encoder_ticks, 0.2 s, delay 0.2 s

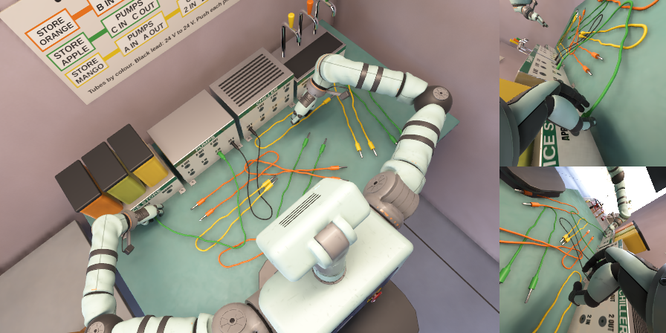R joints 43 86 -28 107 144 -83 -42, 445 -303 147, 12 1 -99, 1 100 1, 13, tips 15 22 91, 14 57 92, 5 37 62. L joints 73 73 -74 85 145 -62 -66, 542 268 49, 16 -1 -99, 1 100 -1, 21, tips 13 -22 105, 18 -56 106, 4 -56 106. Torso joints 211. Base. Camera 54 115 1104, 36 -17 -92, -64 -76 -10
2537,3029,1734,3262,3691,1105,1575,13,15,22,91,14,57,92,5,37,62,2876,2873,1202,3015,3693,1339,1299,21,13,-22,105,18,-56,106,4,-56,106,211,0,0,2048

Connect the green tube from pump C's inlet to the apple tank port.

2537,3029,1734,3262,3691,1105,1575,13,14,22,91,14,58,92,5,37,62,2876,2872,1202,3015,3690,1343,1303,4,12,-31,105,18,-45,106,4,-46,105,211,0,0,2048
